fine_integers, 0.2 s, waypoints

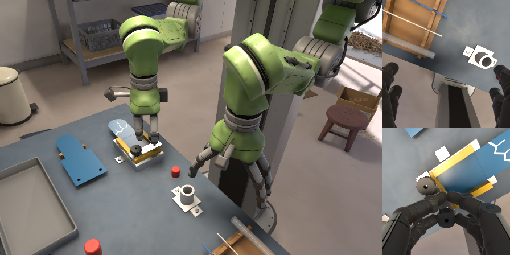R 351 -64 902, 0 0 -100, -65 -76 0, 0, tips 18 -5 146, 18 8 146, -18 19 146, -18 -20 146. L 360 198 943, 0 0 -100, 23 -97 0, 126, tips 18 74 147, 18 -74 147, -18 -74 147, -18 74 147. Base. Camera 705 375 1377, -60 -50 -62, -67 74 5
35106,-6416,90198,-29470,10846,-40,0,1833,-506,14594,1842,772,14617,-1842,1917,14646,-1842,-2001,14615,35963,19826,94302,31202,3627,-19,12610,1843,7400,14657,1842,-7407,14654,-1842,-7407,14654,-1842,7408,14653,0,0,0

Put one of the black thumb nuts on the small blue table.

35078,-6383,90624,-29470,10868,-17,46,1833,-238,14471,1842,312,14441,-1842,1464,14529,-1842,-1611,14509,35958,19832,94306,31203,3626,-20,12610,1843,7401,14657,1842,-7408,14654,-1842,-7407,14654,-1842,7408,14653,-1,3,1
